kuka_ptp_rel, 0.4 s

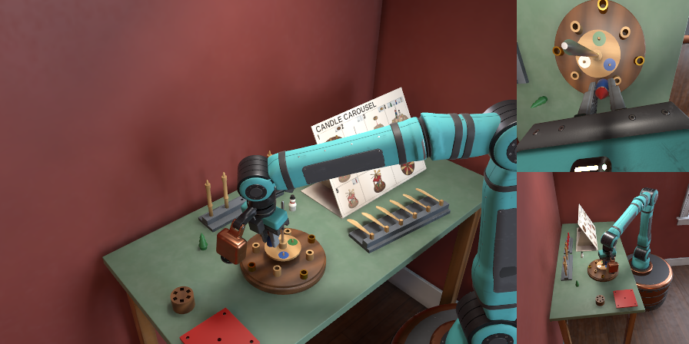R joints -45 3 103 -10 81 -51, 507 393 125, 3 -21 -98, -99 -14 0, 20. Camera -178 1022 961, 63 -55 -56, -68 -74 -4

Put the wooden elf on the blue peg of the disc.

PTP_REL {A1 0.36, A2 -0.66, A3 3.82, A4 -0.33, A5 -2.87, A6 0.07}
GRIP(0.0)
